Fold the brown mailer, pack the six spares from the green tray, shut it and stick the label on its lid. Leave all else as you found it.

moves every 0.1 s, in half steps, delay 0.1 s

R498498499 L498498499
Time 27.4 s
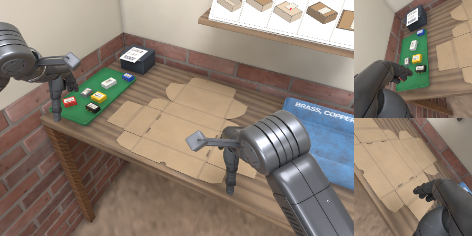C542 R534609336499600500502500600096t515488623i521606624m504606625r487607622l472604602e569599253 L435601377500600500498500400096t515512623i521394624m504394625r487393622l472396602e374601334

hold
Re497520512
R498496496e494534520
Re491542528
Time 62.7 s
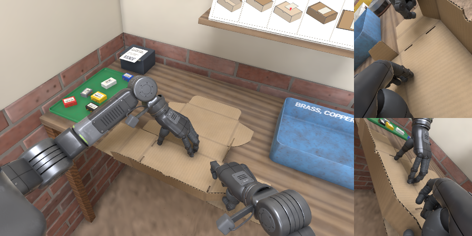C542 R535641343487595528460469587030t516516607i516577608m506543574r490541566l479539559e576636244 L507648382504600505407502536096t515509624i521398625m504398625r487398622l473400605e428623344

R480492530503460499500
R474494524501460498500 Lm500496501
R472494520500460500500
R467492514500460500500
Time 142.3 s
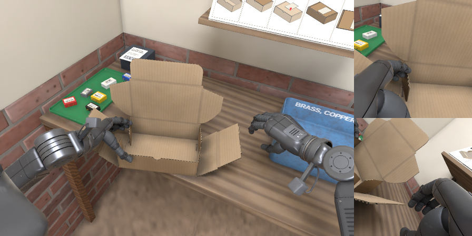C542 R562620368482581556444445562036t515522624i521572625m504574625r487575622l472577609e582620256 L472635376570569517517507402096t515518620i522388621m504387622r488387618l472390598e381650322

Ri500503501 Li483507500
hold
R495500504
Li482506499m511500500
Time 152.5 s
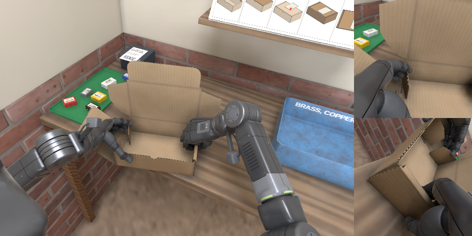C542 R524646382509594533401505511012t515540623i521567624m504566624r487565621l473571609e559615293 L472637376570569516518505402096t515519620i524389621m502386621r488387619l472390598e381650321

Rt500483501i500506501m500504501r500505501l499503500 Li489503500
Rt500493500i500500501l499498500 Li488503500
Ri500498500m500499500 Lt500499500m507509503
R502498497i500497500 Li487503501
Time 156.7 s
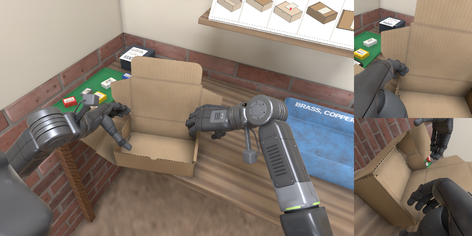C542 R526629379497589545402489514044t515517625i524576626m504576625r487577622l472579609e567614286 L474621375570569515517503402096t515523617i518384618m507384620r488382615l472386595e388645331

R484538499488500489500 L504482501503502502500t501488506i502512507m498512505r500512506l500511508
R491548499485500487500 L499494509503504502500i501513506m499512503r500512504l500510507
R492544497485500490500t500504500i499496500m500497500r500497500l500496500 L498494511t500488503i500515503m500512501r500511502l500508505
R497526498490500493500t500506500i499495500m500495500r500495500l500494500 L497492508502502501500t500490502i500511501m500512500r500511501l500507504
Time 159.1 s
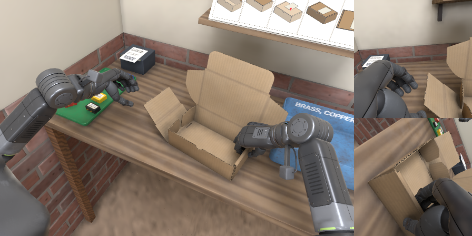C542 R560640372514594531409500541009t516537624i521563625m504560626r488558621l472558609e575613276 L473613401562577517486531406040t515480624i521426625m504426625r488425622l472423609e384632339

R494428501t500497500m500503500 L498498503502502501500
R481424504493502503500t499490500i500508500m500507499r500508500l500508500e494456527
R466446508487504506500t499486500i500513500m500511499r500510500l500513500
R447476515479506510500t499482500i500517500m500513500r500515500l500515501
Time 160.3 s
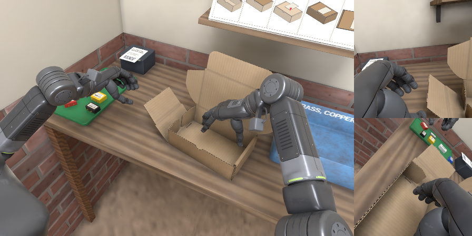C542 R540628378502600505413500549096t515492624i521604625m504601625r487602621l473599605e563602293 L472613403561577517485533407040t515480624i521426625m504426625r488425622l472423609e383631340

hold
hold
Le522518496
L501496498e546538490
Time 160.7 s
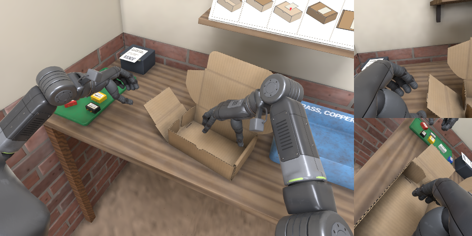C542 R540628378502600505413500549095t515492624i521601626m504602625r487602621l472601604e563602293 L472613403561577517485533407040t515480624i521426625m504426625r488425622l472423609e383631340

Le563548485
Le570544482
Le572540479
Le574534480
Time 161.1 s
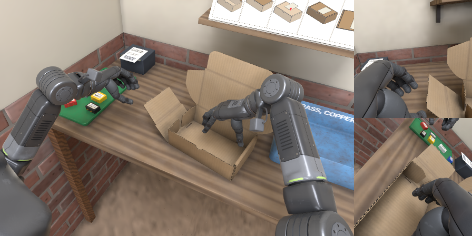C542 R540628378502600505413500549095t515492624i521601626m504602625r487602621l472601604e564602293 L472613403562577517485532407040t515480624i521426625m504426625r488425622l472423609e395639337

Le574528480
hold
L498498499
hold
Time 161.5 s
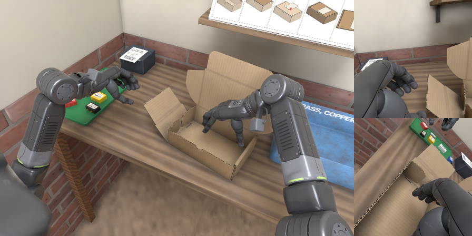C542 R540628378502600505413500549095t515492624i521601626m504602625r487602621l472601604e563602293 L472613403561577517485532407040t515480624i521426625m504426625r488425622l472423609e407645333

hold
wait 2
Lt500502500i500498500
Lt500509502i500489502m500494501r500498500l500499500
Lt500520502i500482502m500483502r500489502l500494500
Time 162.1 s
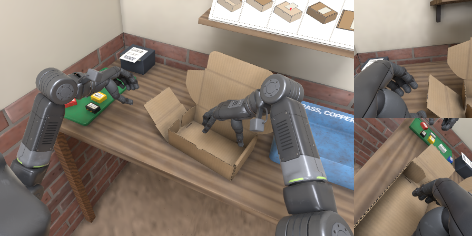C542 R540628378502600505413500549095t515492624i521601626m504602625r487602621l472601604e563602293 L472613403561577517485532407040t515481624i521426625m504426625r488425622l472423609e407645333

Lt500524500i500474499m500474501r500481501l500486499
Lt500522497i500482498m500475499r500478500l499477495
Li500487497r500479498l500479493
Lt500507498
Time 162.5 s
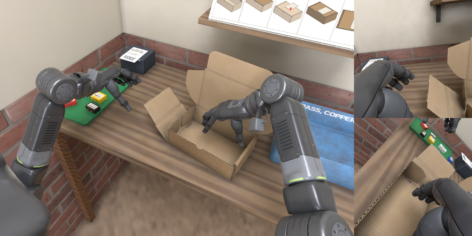C542 R540628378502600505413500549095t515492624i521601626m504602625r487602621l472601604e563602293 L472613403561577517485532407090t515505625i521399626m504401627r488407623l472408608e407645333

hold
Lt500499500i500501500r500499500l500501500
R501502503500510500500 L501498498507506504500t500494501i500507501m500506500r500507500l500505503
R501510513500524500500 L502500501518516509500t500489501i500512501m500512500r500512500l500508504
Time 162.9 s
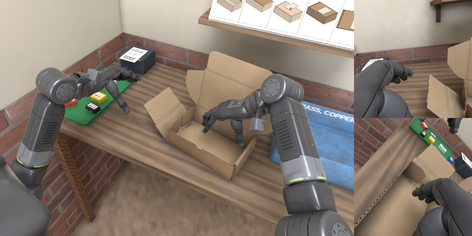C542 R540628378502600505413500549095t515492624i521601626m504602625r487602621l472601604e563602293 L472613403561577517485532407096t515512623i521395625m504394625r488394622l472396603e407645333

R502520518500528500500 L501502503524522514500t500485501m500512500r500511500
R500528514500524500500 L499504504525524517500t500487500i500505498m500512500r500512500l500507503e479498503
R500536507500516500500 L501504503525526517500t500488500i500506499m500512500r500512500l500507503
R501544503 L501502503526526515500t500488500i500510500m500512500r500512500l500510502
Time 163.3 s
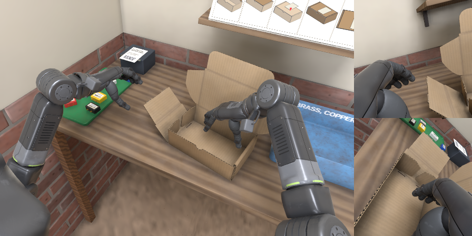C542 R540632381503600504422500563095t515492624i521601626m504602625r487602621l472601604e564605292 L472614404557580520469543415074t515496625i521408626m504407625r488407622l472405607e403644334

R500546500502502501500 L501502503526526515500t500487500i500512500m500512500r500512500l500514501
R499546497e500518493 L501502503526524515500t500491500i500511500m500510500r500505500l500513500
R499540497e502516494 L501502503525524517500t500498500i500505500m500505500r500505500l500505500
R499532497e499514497 L499502502525524517500t500498500i500505500m500503500r500503500l500503500
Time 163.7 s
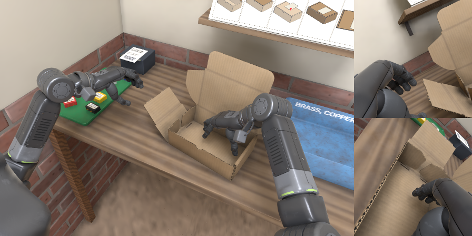C542 R541642382503600504424499565095t515492624i521601626m504602625r487602621l472601604e564610291 L472615405551582525449553432046t515482624i521421625m504422625r488422622l472420609e398642335

R499526497 L501504503526526515500t500494499i500504499m500502499
R499518497 L501502503526526515500t500499500i500503500m500501500r500502500
R499512494500496500500 L499502502523522513500t500495499i500504499m500502499
R499506490500490500500 L500500500515514510500t500502500i500499500m500500501
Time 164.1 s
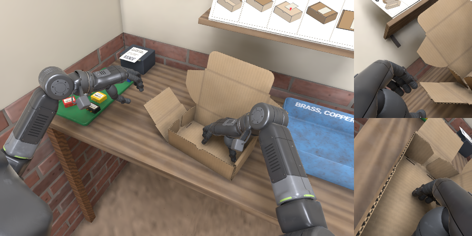C542 R541648382503600505424499565095t515492624i521601626m504602625r487602621l472601604e564612290 L472616406547583532432556453038t515479624i521426625m504426625r488424622l472423609e394640336

R500506486498486499500m501500500 L500502500510510507500i500499500
R503506485498484499500 L500500500508508506500
R504506483498484499500m502499500 L500500500508510506500
R502506482498484499500i500502499 L500498500510510507500
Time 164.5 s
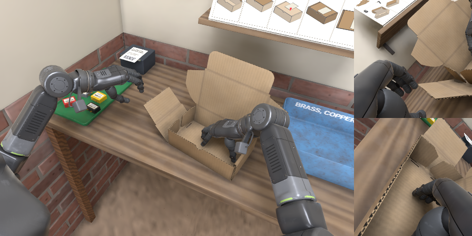C542 R540648380502600506419498559094t514493625i521601626m503603625r487602621l472601604e564612290 L472617407545582535425556465039t515480624i521426625m504426626r488425622l472423609e392638337

R504506483498484499500t501498500 L500500500510510507500m500500499
R504506483498484499500m501498501 L501500498511508505500
R502506487498488499500t501498499i501503498 L501500498508506503500
Ri501503498 L501498498503504502500
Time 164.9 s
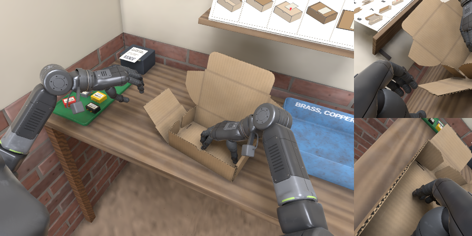C542 R541648378502600506413499550094t515492624i520600626m504603625r487602621l472601604e564612290 L472617407544581538421555474040t515480624i521426625m504426625r488425622l472423609e391637338

Ri502504498
R502506494t501498500i502505497
Ri502507496m501497501
Ri501508496
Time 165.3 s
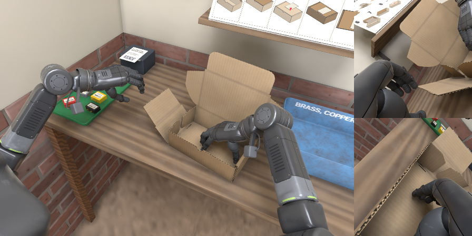C542 R541648377502600506412498548095t515492624i521600626m504603625r487602621l472601604e564612290 L472617407544581538420554476040t515480624i521426625m504426625r488425622l472423609e391637338

Rt501499500i500505497
Ri499499501
Ri499495503m502496501 L502498497
hold
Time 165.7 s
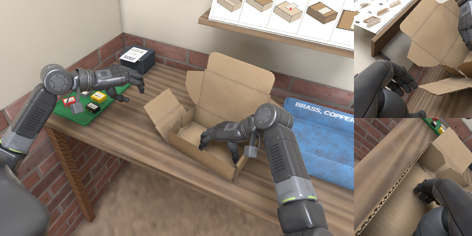C542 R541648377502600506412498548096t515492624i522607623m503603625r487602621l472601604e564612290 L472617407544581538420554476040t515480624i521426625m504426625r488425622l472423609e391637338

hold
L499496497
hold
Rm502496501 L504498508500502500500
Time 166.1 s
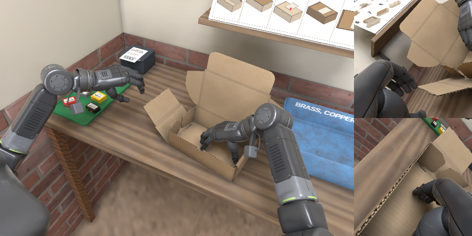C542 R541648377502600506412498548096t515492624i521602625m504603625r487602621l472601604e564612290 L472617407544581538420554476040t515480624i521426625m504426625r488425622l472423609e391637338

R501510496 L519508544500514500500
R498512496m502496500 L534518576500526500500
R497516498t501500500m502496500 L536528579500528500500
L529536561500522500500
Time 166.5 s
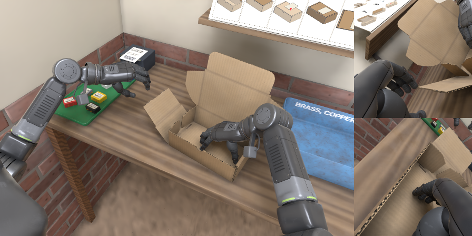C542 R540648377501600507412498548096t515490624i521602626m504601625r487602621l472601604e564613290 L477620418548582532417554486040t515480624i521426625m504426625r488425622l472423609e397632342

R499518494 L518544534503514499500
R499520494t501503501 L513546513503506499500
Rm501498502 L514540497504504498500
R501522496m501499502 L523524487506504494500
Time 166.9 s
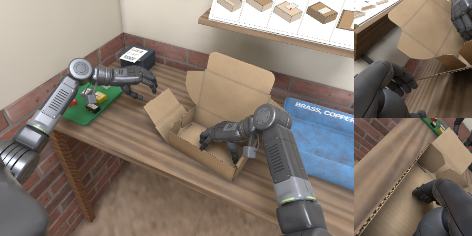C542 R540648378501600507412498548096t515489623i521601626m505600624r487602621l472601604e564613290 L481629424551581529417555494040t515480624i521426625m504426625r488425622l472423609e405627346

Rt500503501m500500502 L533504479508506491500
Rt500507502i500498501m499499501 L544486474509510489500
Rt500512503i500495501m499498501 L553478468511512488500
Rt500513503 L559480465512512489500
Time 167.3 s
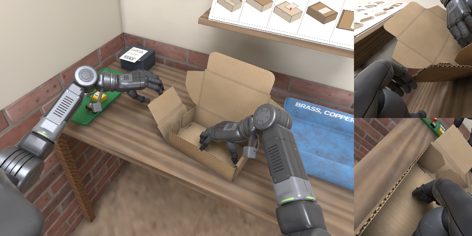C542 R540648378501600507412497548096t515489624i521600626m504600625r487602621l472601604e563613290 L488628419558576530420561502040t515480624i520426625m504426625r488425622l472423609e408630344

Rt500512503 L557474469513512487500
Rt500509502i500499500m500499501 L554478466513512487500
R501522496t500507502i500501500m500500501 L554488466513512487500
Rt500506502 L553496468512510486500
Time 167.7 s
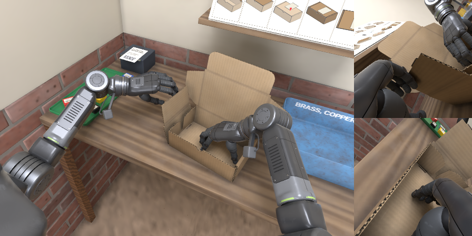C542 R540648378501600507412497548094t515490624i521597627m504600625r487602621l472601604e563613290 L500624413567567532427567514040t515480624i521426625m504426625r488425622l472423609e414633342

L551504471512510489500
Rt500508502 L547512474512514489500i501499501
Rt500507502 L542520480513518492500
Rt500508502m500499501 L536528486512518493500
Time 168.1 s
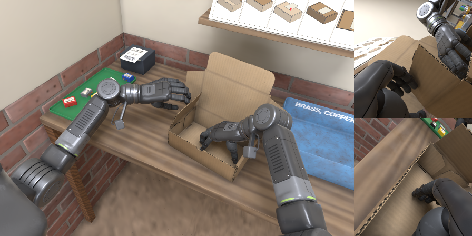C542 R540648377501600507412498548095t515490624i521599626m504600625r487602621l472601604e563613290 L511625407575558531435571527039t515480624i521426625m504426625r488425622l472423609e421636339

Rt500506502m500500501 L527534492512518496500
L521536495513516502500
Rt500505502 L514528497515512513500
Rt500504501i500501500 L511520498517506521500
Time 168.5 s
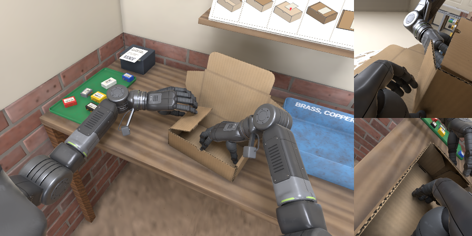C542 R540648377501600507412498548095t515490624i521599626m504600625r487602621l472601604e563613290 L516632405580554527440568541040t515480624i521424626m504426625r488425622l472423609e427633339

L509510497520502528500
Rt500503501 L509506497522500532500i500501499
L508504496523500534500
Rt500503501m500501501 L508506496523500534500i500501499
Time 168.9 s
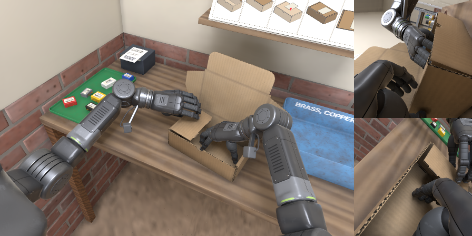C542 R540648377501600507412497548095t515490624i521599626m504600625r487602621l472601604e563613290 L518634405568565534429549551040t515481624i521425625m504426625r488425622l472423609e427629341

Rt500504501m500500501 L508506496524500533500i500501500
Rt500506502i500499500 L508506496524500533500
L507508497522500532500
L507510497519500529500
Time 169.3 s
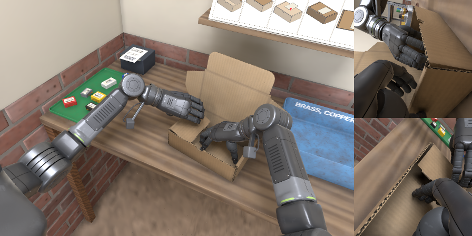C542 R540648377501600507412497548095t515490624i521599626m504600625r487602621l472601604e563613290 L519636404552572546420521556040t515481624i521426625m504426625r488425622l472423609e427626343

Rt500507502 L506520499514500522500
Rt500505502i500501500 L504526501508500513500
Rt500504501i500502499 L502520501504500505500t500499501
Rt500503501
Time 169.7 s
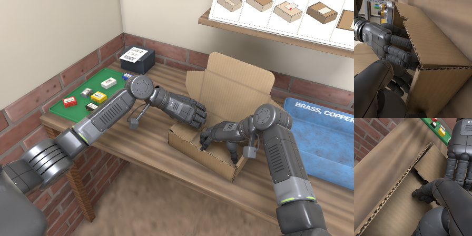C542 R540648377501600507412497548094t515490624i521599626m504600625r487602621l472601604e563613290 L519640404542574552418506558041t515481624i521426625m504426625r488425622l472423609e429623344

Rt500506502i501500500 L500502500500500500500i501501501
Rt500505502i500501500
Rt500504501
Rt500508502i500499500m500499501 Lt500498499
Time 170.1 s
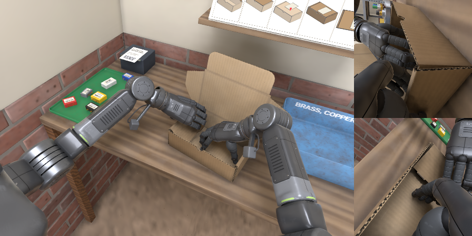C542 R540648377501600507412497548095t515490624i521599626m504600625r487602621l472601604e563613290 L520640404542574553418505558041t515482625i521426626m504426625r488425622l472423609e429623344

Rt501506502i500499500m500500501 L495504504498500503500
Rt501505502i501500500 L486514507492500512500
Rt501504501 L482522509488502518500i500500499
Rt500503501m500500501 L482524505486502517500
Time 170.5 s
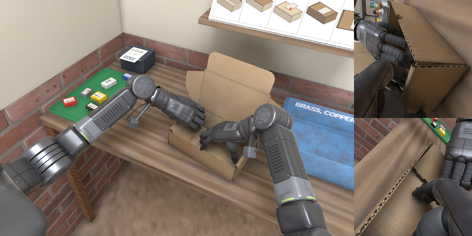C542 R540648377501600507412498548095t515491624i521600626m504601625r487602621l472601604e563613290 L518642405538578550418502558040t515480624i521425626m504426625r488425622l472423609e429622344

Rt500502501i500501500 L488518499488500514500t500501500i500501499
Rm500501501 L494510498
Li500502500
Rt500502501 Li500502500
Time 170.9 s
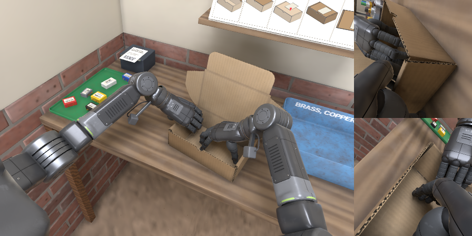C542 R540648377501600507412498548096t515490624i521600626m504601625r487602621l472601604e563613290 L516646405531584545418500558040t515480624i521425625m504426625r488425622l472423609e432618345

Lt500496500i500499500m500504500r500505500l500505500
Rt500501501 Ll500506500
Rt500504501i500499500m500500501 Lt500496500m500504500r500505500l500506500
Lt500496500m500499500r500505500l500505500
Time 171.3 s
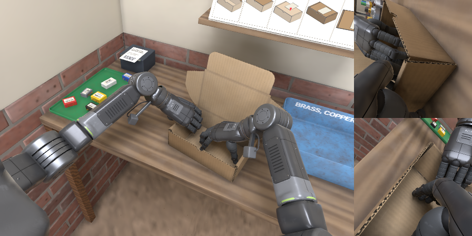C542 R540648377501600507412498548096t515490624i521600626m504601625r487602621l472601604e563613290 L516646405531584545418500558037t515477624i521423625m504428625r488429622l472428609e432618345

Rt500503501i500501500 Lr500505500l500505500
Lt500497500r500505500l501505500
Rm500501501 Lt500496500r500500499l501505500
Lr500500499l500505500
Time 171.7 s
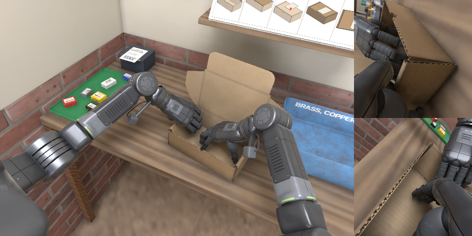C542 R540648377501600507412497548095t515490624i521599626m504600625r487602621l472601604e563613290 L516646405531584545418500558034t515474624i521423625m504426625r488433622l472434609e432618345

Rt500508502i500498500m500499501 Lt500496500l500505500
Rt500510503i500497501 Lt500497500l500505500
Lt500497500i500500501r500501500l500505500
Rt501507502i500499500 Lt500497500i500500501r500501500l501500500
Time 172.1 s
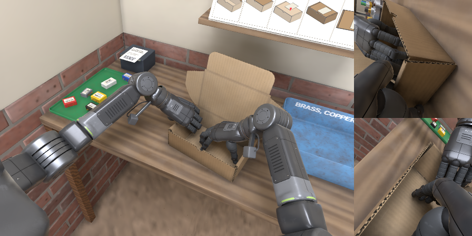C542 R540648377501600507412498548094t514491624i521598626m504600625r487602621l472601604e563613290 L516646405531584545418500558030t515469624i521423625m504426625r488431622l472440609e432618345

Rt501505502i500499500 Lt500497500i500499500r499500500l500499500
Ri500501500m500500501 Lt500499499i500503499r500499500l500491500
Rt500504501 Lt501486495i500510498m500504499l500489500
Lt503475490i500517497m500508498r501502499
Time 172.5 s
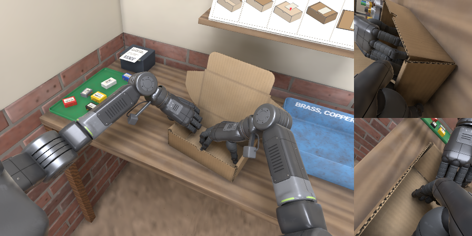C542 R540648378501600507412498548094t515490624i521599626m504600625r487602621l472601604e563613290 L516646405531584545418500558028t515468624i521423625m504426625r487431622l472435610e432618345

Rt500504501 Lt503470487i499519496m500510497r500503499
Rt500503501 Lm500507498
Ri500502500m500501501 Li499516496m500507498r500503499l500502500
Rt500502501 Lt504474488m500507499r500503500
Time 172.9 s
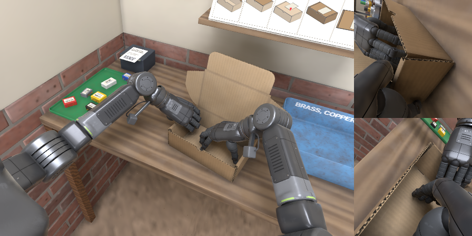C542 R540648378501600507412498548095t515490624i521599626m504600625r487602621l472601604e563613290 L515646406531584545418499557015t515461622i520431624m504432624r487433621l472429609e432618345

Rt500503501 Lm500506499r500503500
Rt500506502i500499500m500500501 Lt504475488m500505499r500503500l500502500
Rt500505502i501500500m500501501 L508496491t504475488i500510497m500505498r500503499
Rt500504501i500501500 L508500491501502503500r500504499l500502500
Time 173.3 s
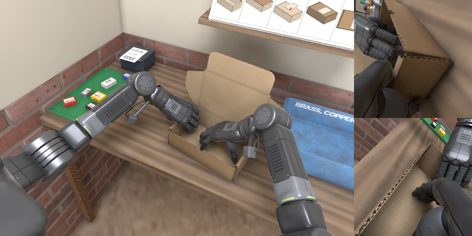C542 R540648378501600507412497548095t515490624i521599626m504600625r487602621l472601604e563613290 L514646406531584545418499557007t515458622i520436623m504436624r487436621l472432609e431618345

Rt500503501 L509502489504502505500m500504499l500502500
L512504489504502508500t504476488i500507498
Rt500502501m500502501 L511508491504502508500l500502500
L511510491504502508500t505476488r501503499l500502500
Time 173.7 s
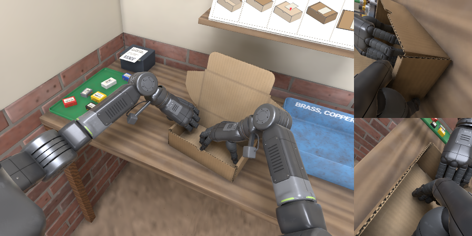C542 R540648378501600507412498548095t515490624i521599626m504600625r487602621l472601604e563613290 L514646406527584548418494557005t514457622i521438623m504437623r487438620l472434609e432617345

Rt501503501m500501501 L511512491504500508500
hold
Lr500502500l500499500
hold
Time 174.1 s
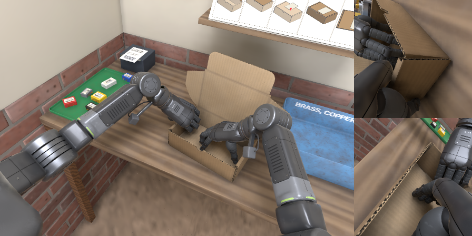C542 R540648378501600507412497548095t514490624i521599626m504600625r487602621l472601604e563613290 L514646406524583550418489557005t514457622i521438623m504438623r488439620l472435609e432617345

Rt501505502i501500500
R501520496t501508502i500499500m500500501 Lr500502499
R501486496 L507508493l500501500
R501444496i500498500m500494501r500491500l500493503 L502502497
R495412497t501515503i500493501m500491500 L499500497m500503499r500503499
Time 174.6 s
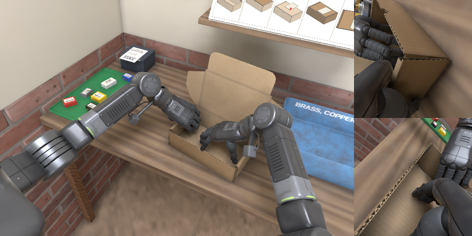C542 R540647377502600505412499548089t515495625i521599626m504600625r487602621l472601604e563612290 L515646406525583550419490557004t514456622i521437623m504437623r488438620l472435609e432617345

R489404491t500525502i500487502m500489500 L495500497t505477489i500510498m500505499l500501500
R485414487t500494498i500503499m500499500r500499500l500498501 Lt504478489i500511497m500506498
R483418489t500492497i500502498m500497500r500495500l499496501e502456508 Li500512497m501507498
R488436485t500493497i500498498m500495500 L494502491500496500500t504478489i499513496l500502500
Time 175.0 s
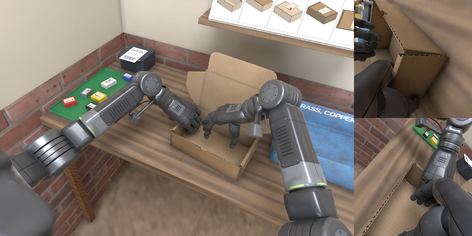C542 R539628376502600506412499548071t515506627i521593627m504591626r487593621l473591609e565605291 L515646406524583550419490557004t515455622i521435624m504436624r487438621l472436609e432617345

R493464478t500505499i500492499m500495500r500495500 L487502484500490500500
R495484475i500495500m500499500r500496500 L483502479500488500500
R495486475t500514500i500494500m500495499r500496500 L484502477500486500500
R496484473t500499500i500499500m500499500r500499500 L486502478500486500500m500507497r501504499l500499500
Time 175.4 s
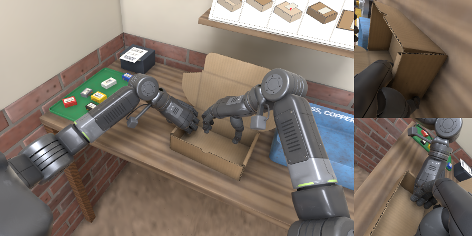C542 R537621372502600505412499548066t515506625i521588626m504587625r488587621l472587609e567601290 L513646403521583551415490552004t516455622i520435624m504437624r487438620l472438609e428620345

R495484475t500499500r500499500 L486502478500486500500
R497484476t500497500i501499500m500500501r500499500 L486502478500486500500e475516498
R497484476 L486502478500486500500e477514499
R497490483i500498500m500499500 L488502485e487512498
